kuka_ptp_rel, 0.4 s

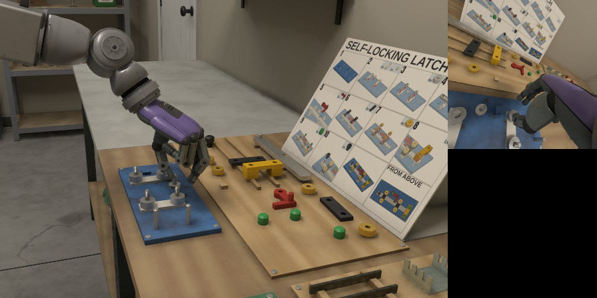R joints -63 75 49 -24 -44 41, 367 532 61, 0 0 -100, 82 57 0, 26, tips 14 27 122, 24 68 123, 6 67 123, -8 29 66, -18 30 57. Torso joints 705. Base. Camera 907 59 376, -64 68 -35, 72 69 3

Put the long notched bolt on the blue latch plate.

PTP_REL {A1 -2.78, A2 2.54, A3 68.8, A4 5.59, A5 -0.12, A6 -9.45}
GRIP(36.5)
SET_thumb({thumb_x 0.0, thumb_y -1.4, thumb_z 0.0})
SET_index({index_x 0.0, index_y 1.0, index_z 0.0})
SET_middle({middle_x 0.0, middle_y 1.5, middle_z 0.0})
SET_ring({ring_x 0.0, ring_y 1.3, ring_z 5.1})
SET_little({little_x -0.5, little_y 0.5, little_z 5.9})
